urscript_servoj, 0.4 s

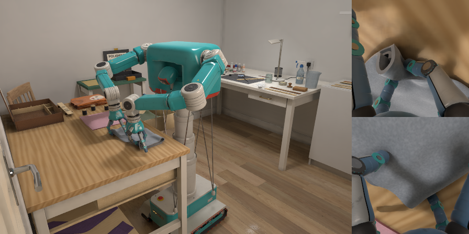R joints 72 27 -81 87 81 -79 79, 422 -64 817, -9 1 -100, 99 -8 -9, 75, tips 0 -44 123, 96 0 109, 0 44 123, -96 0 109. L joints 64 38 -72 91 -105 83 59, 451 149 818, -6 0 -100, 99 -10 -6, 5, tips 0 -4 120, 83 0 119, 0 -22 121, -75 0 121. Torso joints 452. Base. Camera 1067 1123 1383, -62 -70 -35, -74 67 -2
servoj([1.2624, 0.4720, -1.4103, 1.5179, 1.4101, -1.3783, 1.3710]) # right
rq_move(104) # right
set_thumb([0.000, -0.044, 0.123]) # right
set_index([0.096, 0.000, 0.109]) # right
set_middle([0.000, 0.044, 0.123]) # right
set_ring([-0.096, 0.000, 0.109]) # right
servoj([1.1153, 0.6565, -1.2483, 1.5854, -1.8379, 1.4552, 1.0288]) # left
rq_move(245) # left
set_thumb([0.000, -0.004, 0.120]) # left
set_index([0.083, 0.000, 0.119]) # left
set_middle([0.000, -0.022, 0.121]) # left
set_ring([-0.075, 0.000, 0.121]) # left
set_torso([0.452])
set_base([0.000, 0.000, 0.0000])

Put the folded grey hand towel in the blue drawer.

servoj([1.2559, 0.4788, -1.4139, 1.5578, 1.3998, -1.3790, 1.4036]) # right
rq_move(134) # right
set_thumb([0.000, -0.035, 0.123]) # right
set_middle([0.000, 0.037, 0.123]) # right
servoj([1.1147, 0.6566, -1.2491, 1.5859, -1.8396, 1.4541, 1.0291]) # left
rq_move(255) # left
set_thumb([0.000, -0.015, 0.112]) # left
set_middle([0.000, -0.006, 0.113]) # left
set_ring([-0.075, 0.000, 0.122]) # left
